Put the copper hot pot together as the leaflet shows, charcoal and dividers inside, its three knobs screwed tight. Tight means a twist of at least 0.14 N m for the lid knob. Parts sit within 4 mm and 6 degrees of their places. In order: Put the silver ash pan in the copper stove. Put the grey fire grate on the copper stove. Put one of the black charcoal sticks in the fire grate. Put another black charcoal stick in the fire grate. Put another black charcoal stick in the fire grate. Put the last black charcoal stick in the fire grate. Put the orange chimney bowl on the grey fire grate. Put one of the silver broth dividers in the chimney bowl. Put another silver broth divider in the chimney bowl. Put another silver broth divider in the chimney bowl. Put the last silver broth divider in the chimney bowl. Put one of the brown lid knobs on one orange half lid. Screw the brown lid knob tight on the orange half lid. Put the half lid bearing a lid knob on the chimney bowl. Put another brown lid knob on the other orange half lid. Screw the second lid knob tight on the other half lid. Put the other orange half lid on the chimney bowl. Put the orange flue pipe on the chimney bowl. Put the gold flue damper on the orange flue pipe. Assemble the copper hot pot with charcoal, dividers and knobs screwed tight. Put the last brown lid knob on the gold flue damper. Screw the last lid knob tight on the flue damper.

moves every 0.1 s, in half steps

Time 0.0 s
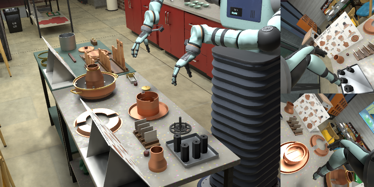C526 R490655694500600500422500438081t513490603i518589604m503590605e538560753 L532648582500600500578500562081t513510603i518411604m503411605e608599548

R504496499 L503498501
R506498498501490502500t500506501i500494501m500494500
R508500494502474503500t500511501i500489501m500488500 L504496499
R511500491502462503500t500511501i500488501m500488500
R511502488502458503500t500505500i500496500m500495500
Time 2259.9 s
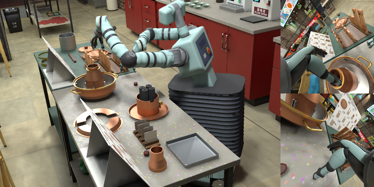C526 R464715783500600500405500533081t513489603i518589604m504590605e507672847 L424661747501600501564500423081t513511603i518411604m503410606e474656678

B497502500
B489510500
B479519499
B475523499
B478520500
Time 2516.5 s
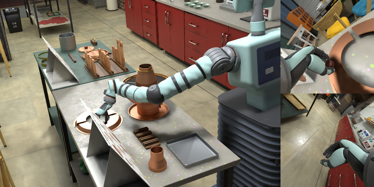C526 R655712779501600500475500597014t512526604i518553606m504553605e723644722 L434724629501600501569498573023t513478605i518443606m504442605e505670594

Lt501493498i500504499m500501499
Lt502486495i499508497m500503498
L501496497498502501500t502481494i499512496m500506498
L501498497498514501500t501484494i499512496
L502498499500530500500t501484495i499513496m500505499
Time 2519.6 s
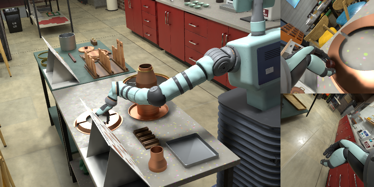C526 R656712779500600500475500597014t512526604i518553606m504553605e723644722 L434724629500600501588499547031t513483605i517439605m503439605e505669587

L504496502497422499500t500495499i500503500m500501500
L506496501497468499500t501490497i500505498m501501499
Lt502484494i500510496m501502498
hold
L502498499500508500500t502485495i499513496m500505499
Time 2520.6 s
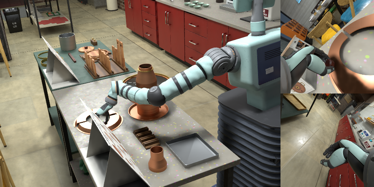C526 R656712779500600500475500597014t512526604i518553606m504553605e723643722 L435724629500600499586500550019t513475604i517443605m504445604e506669586

L502500499503566501500
L501500497501566502500
L501500497500564500500
L502500499502564499500
L502498499502566499500
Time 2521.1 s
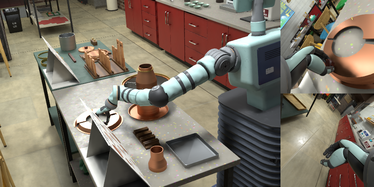C526 R656712779500600500475500597014t512526604i518553606m504553605e723644722 L435724629500600500600500490018t513475604i517443605m504445604e507662573

L502500499502566499500
L501500497502564499500
L501498497502564499500t501486496
L501498497501548502500t500493499i500506499m500501500
Lt499500500i500499500m500499500
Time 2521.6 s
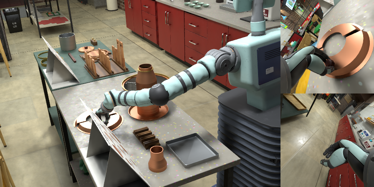C526 R656712779500600500475500597014t512526604i518553606m504553605e723644722 L435724629500600500578500438019t513476604i517443605m504445604e507659570

L502496499502504499500t500501500
Lt500501500i500498500m500498500
Lt500502500i500498500m500498500
Lt500503500i500497500m500496500
Lt500503500i500498500m500497500
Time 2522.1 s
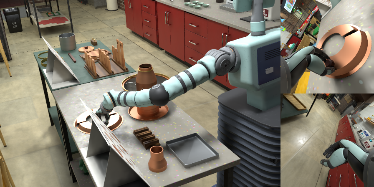C526 R656712779500600500475500597014t512526604i518553606m504553605e723644722 L435724629501600500577500436025t513478604i517439605m503442604e507659570

Lt500504500i500499500
L502498499500480500500m500498501
L502498499499446498500t500503500e499500503
L501496502500420500500i501500500
L500494500499406503500
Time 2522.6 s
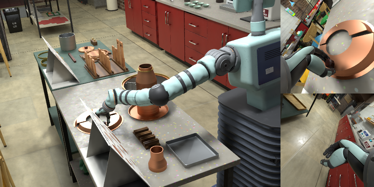C526 R656711779500600500475500597014t512526604i518553606m504553605e723644722 L435725629501600500595499468031t513483604i517438605m503439605e507660571

L500494500499398503500m500499500
L500494500498394501500
L500496500498394501500t500497500i500503500m500503500
L503498501498396501500t500491500i500508500m500509500
L503498501497408499500t500498500i500501500m500501500
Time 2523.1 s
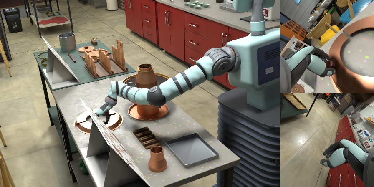C526 R655712779501600500475500597014t512526604i518553606m504553605e723644722 L434724629499600501578500562027t513481604i518441605m503441605e505670589

L504496502497446499500t501493498i500502499m500499499
L506496501497482499500t501488497i499505498m500500499
Lt502481495i499512497m500506499
L502498496500504500500t501484496m500506499
L501498497500516500500i500513497m500505499
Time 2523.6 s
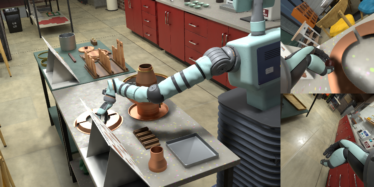C526 R656712779500600500475500597014t512526604i518553606m504553605e723643722 L435724629500600500562500578019t513475604i518442605m503444605e505671597

L502500499500532500500t501491497i500509498m500502499
L502500499500548500500t501489497i500509498m500502499
L502500499500558500500
L502500499500564500500t501487496i499511497m501503499
L502500499500564500500t501485495i499512497m501504499
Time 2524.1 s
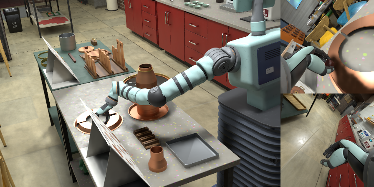C526 R656712779500600500475500597014t512526604i518553606m504553605e723644722 L435724629499600499591501542019t513475604i518443605m503444604e506668584

L502500499502564499500
L502500499502564499500
L501500497500562500500
L501500497500562500500
L500500500502564499500
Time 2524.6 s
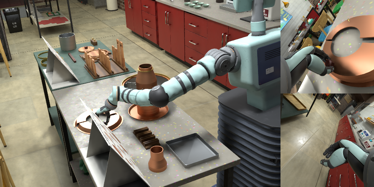C526 R656712779500600500475500597014t512526604i518553606m504553605e723644722 L435724629499600499599501489019t513475604i518443605m504444605e507662572

L500500500502564499500
L501500497502564499500
L501500497500556500500t502489497i499509498m500503499
L499498498500532500500t500497500i500503500m500501500
Lt500501500i500499500m500499500
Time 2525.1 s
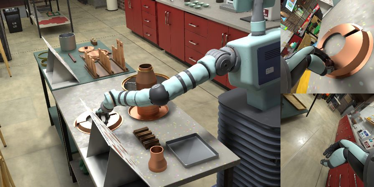C526 R656712779500600500475500597014t512526604i518553606m504553605e723644722 L435724629499600499578500437020t513476604i518443605m504444605e507659571

L502498499502502499500t499501500i500499500m500498500
L502498499t499501500i500498500m500497500
Lt499502500i500498500m500497500
L502496499500492500500t500503500i500496500m500497500
L503496501500458500500i500498500e501506502
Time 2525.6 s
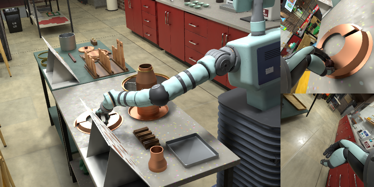C526 R656712779500600500475500597014t512526604i518553606m504553605e723644722 L434724629500600500579500439026t512479604i518439606m503440605e507659570

L503496501500426500500t500504500
L502494499500408500500m500499500
L502494499500398500500
L500496500499394503500
L500498500498392501500t501499501i500502500m500500501
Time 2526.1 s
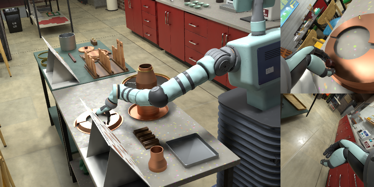C526 R656712779500600500475500597014t512526604i518553606m504553605e723644722 L435724629500600501598499520031t512482604i518438606m504438605e507666578

L500496500498392501500t501494501i500506500m500506501
L503496501498394501500t500492500m500511500
L506496501497426499500i500506500m500506500
L506496501496470501500t500500499i500502500m500505500
Lt501494498i499506498m500501499
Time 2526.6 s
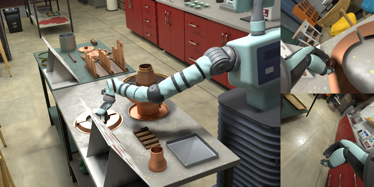C526 R655712780501600500475500597014t512526604i518553606m504553605e723643722 L434724629500600501559500581021t512478605i518443606m503446606e505672599

L503498498t502486496i499510497m500503498
L502498499500512500500t503479493i499513495m500504497
L502498499500526500500t502484496i500510497m500503499
L502500499500542500500t502487496i500509497m500502499
L501500497500556500500i500510497
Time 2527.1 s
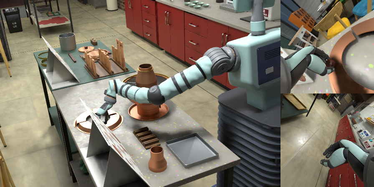C526 R656712780500600500475500597014t512526604i518553606m504553605e723643722 L434724629499600499572501569018t513476604i518444605m503447605e506672594

L501500497502564499500t501485496i499512497
L502500499502566499500t501484495i499513496m500503499
L502500499500566500500t501483495i499514496
L502500499500564500500m501504499
L502500499502564499500
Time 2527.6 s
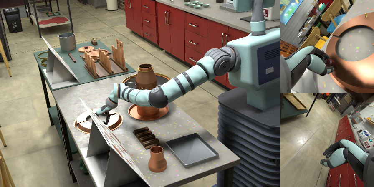C526 R656712779500600500475500597014t512526604i518553606m504553605e723644722 L434724629499600499599501515017t512475604i518443605m503447605e507666578

L502500499502566499500
L501498497500566500500
L501500497502564499500
L503500498501564497500
L502498499500564500500t502485495i499513496
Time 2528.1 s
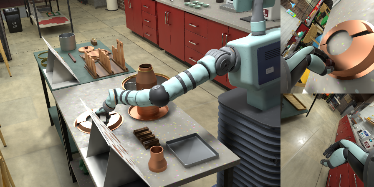C526 R656712779500600500475500597014t512526604i518553606m504553605e723644722 L435724629500600499589500454017t513475604i518443605m504447605e508660571

L499498498501546502500t501493498i500506498m500502499
L501496497t499500500i500499500m500499500
Lt499501500
Lt499501500i500498500m500498500
Lt500502500i500498500m500497500
Lt500504500i500496500m500496500
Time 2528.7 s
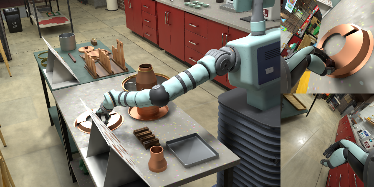C526 R656712779500600500475500597014t512526604i518553606m504553605e723644722 L435724629499600500578500437022t513478604i518441605m504445605e508660570

Lt500506500i500496500m500494500
Li500498500
Lt500503500
L503498501499478498500m500498500
L504498502501442497500e500514507
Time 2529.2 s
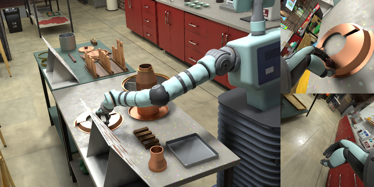C526 R656712779500600500475500597014t512526604i518553606m504553605e723644722 L435725629500600499582499443032t513483604i518438605m504439605e507660570

L502494503500416500500
L501494502498404501500
L500494500499400503500
L500496500499398503500
L500496500500398500500t500496500i500505500m500504500
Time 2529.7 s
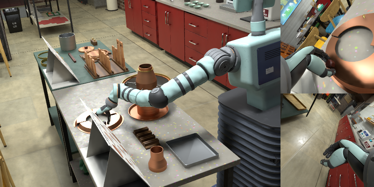C526 R656712779500600500475500597014t512526604i518553606m504553605e723644722 L435724630500600501596499528033t513483604i518438605m504438605e507668581

L502496499499398498500t500490500i500511500m500509500
L503496501497416499500t500497500i500502500m500500501
L504496502496456501500t501493499i500503499m500500499
Lt502488496i499506497m500500498
L503498498500498500500t502485495i499509497m500503498
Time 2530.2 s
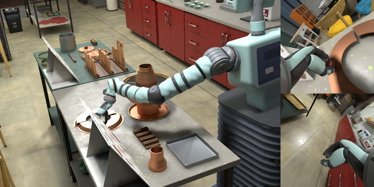C526 R655712780500600500475500597014t512526604i518553606m504553605e723643722 L434724630500600500564500576023t513478604i518443605m504441605e506673598

L502498496500506500500t501493498i500505498m500501500
L503498498500520500500t500496499i500506499m500502501
L502498499500536500500t500494499i500507499
L502500499500550500500t500492498i499509498m500503499
L502500499502558499500t500489497i499510497m500503499
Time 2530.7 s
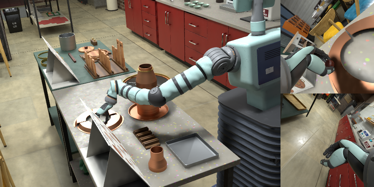C526 R656712779500600500475500597014t512526604i518553606m504553605e723643722 L435724630500600499582500558020t513476604i518443605m503443605e506672590

L502500499502560499500t501487497i500511497m500503499
L502500499502562499500t501486496i500512497m500504499
L502498499502562499500t501485496
L501498497501562502500
L501500497503562501500t500485495
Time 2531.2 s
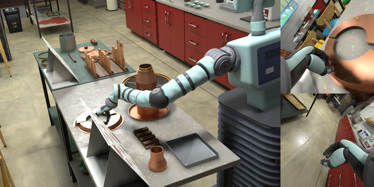C526 R656712779500600500475500597014t512526604i518553606m504553605e723644722 L435724630500600499600500502018t513475604i518445605m503443604e508666576

L501498497502562499500
L501498497500562500500
L499498496503560501500
L499498498502560499500m501505498
L499498498500552500500t500492498i499506499m500503499
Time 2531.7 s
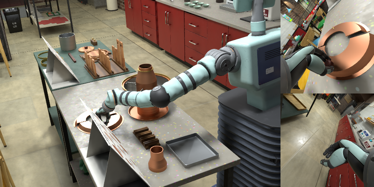C526 R656712779500600500475500597014t512526604i518553606m504553605e723644722 L435725630501600500584499446018t513475604i518445605m503443605e508662571

L499496498501528502500t500499500i500501500m500501500
Lt500501500i500499500m500499500
Lt500501500i500498500m500498500
Lt500501500i500498500m500497500
Lt500502500i500497500m500497500
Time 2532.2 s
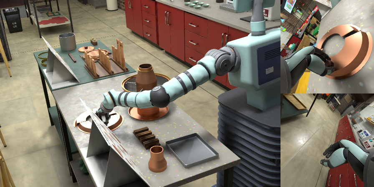C526 R656712779500600500475500597014t512526604i518553606m504553605e723644722 L435724630500600500577500436023t513477604i518443605m503441605e508662571

L502496499501486497500t500503500i500496500m500497500
L503498498501450497500t499503500i500497500m500499500e501506502
L502496499500418500500t500503500i500498500m500499500
L500494500498402501500t500503500i500499500
L500494500498394501500i500499500
